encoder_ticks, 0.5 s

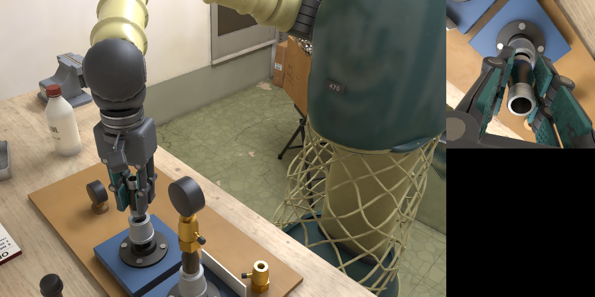R joints 114 16 67 78 -64 -80 -158, 842 39 167, 0 0 -100, 54 -84 0, 24. Torso joints 622. Base. Camera 1080 527 620, -55 -62 -56, -74 67 0
3347,2227,2806,2933,1324,1136,249,24,622,0,0,2048

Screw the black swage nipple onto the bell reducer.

3340,2227,2798,2938,1320,1148,252,0,622,0,0,2048
